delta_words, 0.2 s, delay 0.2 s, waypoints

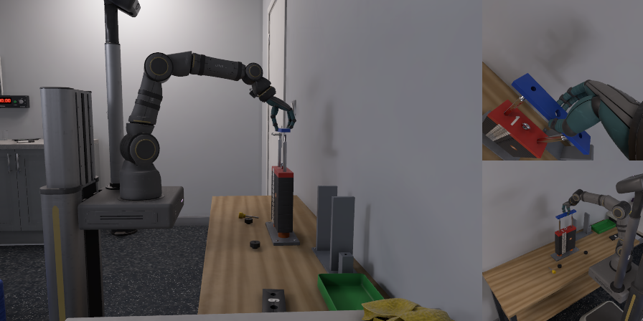R 146 48 1304, 2 100 0, 100 -2 6, 24, tips 13 21 104, 19 57 105, 5 57 105. Base. Camera 438, 0 13 99, 100 0 0

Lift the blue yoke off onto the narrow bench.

R left 16 up 3 near 10 tipaway 0 close 15t504532486i498482494m499484493 B500500500
